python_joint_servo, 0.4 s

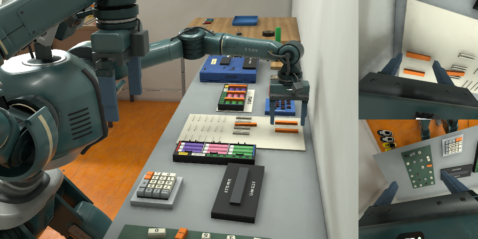R joints 160 52 -117 102 -44 112 -131, 319 -265 327, 0 0 -100, 0 100 0, 110. L joints 101 38 -106 54 -77 87 -74, 598 344 44, 0 0 -100, -100 -2 0, 77. Torso joints 264. Base. Camera 564 -907 577, -21 89 -39, 98 22 -4
right.servo_j([2.792, 0.902, -2.042, 1.774, -0.761, 1.954, -2.288])
right.gripper.move(0.110)
left.servo_j([1.760, 0.660, -1.853, 0.950, -1.352, 1.521, -1.289])
left.gripper.move(0.077)
torso.move(0.264)
base.move(0.000, 0.000, 0.000)

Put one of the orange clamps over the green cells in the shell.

left.servo_j([1.727, 0.663, -1.856, 0.957, -1.360, 1.487, -1.284])
